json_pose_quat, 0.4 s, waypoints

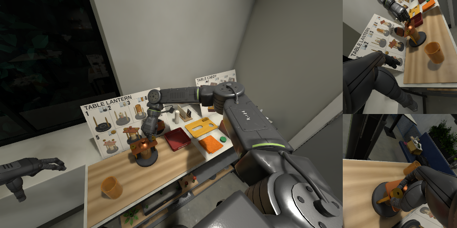R 487 -136 136, 0 0 -100, -62 79 0, 11, tips 14 23 104, 14 56 105, 6 38 53, -8 36 47, -18 35 43. L 439 235 206, 0 0 -100, -53 85 0, 81, tips 13 11 103, 20 -89 104, 5 -90 105, -9 -34 55, -18 -33 50. Base. Camera 129 -40 592, 67 -37 -64, -49 -87 0
{"right": {"position": [0.487, -0.136, 0.136], "rotation": [0.001, -0.327, 0.945, 0.000], "gripper": 0.011, "thumb": [0.014, 0.023, 0.104], "index": [0.014, 0.056, 0.105], "middle": [0.006, 0.038, 0.053], "ring": [-0.008, 0.036, 0.047], "little": [-0.018, 0.035, 0.043]}, "left": {"position": [0.439, 0.235, 0.206], "rotation": [0.001, 0.274, -0.962, 0.000], "gripper": 0.081, "thumb": [0.013, 0.011, 0.103], "index": [0.020, -0.089, 0.104], "middle": [0.005, -0.090, 0.105], "ring": [-0.009, -0.034, 0.055], "little": [-0.018, -0.033, 0.050]}, "base": [0.000, 0.000, 0.000]}

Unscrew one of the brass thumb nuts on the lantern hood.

{"right": {"rotation": [-0.001, -0.299, 0.954, -0.001], "gripper": 0.000, "thumb": [0.013, 0.029, 0.103], "index": [0.014, 0.049, 0.104], "middle": [0.006, 0.037, 0.054], "ring": [-0.008, 0.035, 0.047], "little": [-0.018, 0.036, 0.043]}, "left": {"thumb": [0.013, 0.010, 0.103]}}
